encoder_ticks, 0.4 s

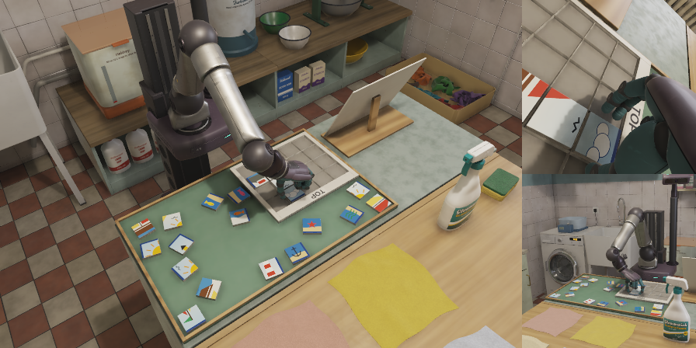R joints 4 34 -2 86 42 70 -112, 546 76 40, 0 2 -100, 3 100 2, 58, tips 14 10 125, 24 83 126, 7 83 126, -10 40 62, -22 40 56. Torso joints 512. Base. Camera 1216 -446 950, -60 37 -70, 57 82 -5
2088,2430,2024,3026,2531,2842,772,58,14,10,125,24,83,126,7,83,126,-10,40,62,-22,40,56,512,0,0,2048

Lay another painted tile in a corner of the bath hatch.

2093,2456,1996,2926,2529,2910,810,58,14,10,125,24,83,126,6,83,126,-10,40,65,-21,40,58,511,0,0,2048
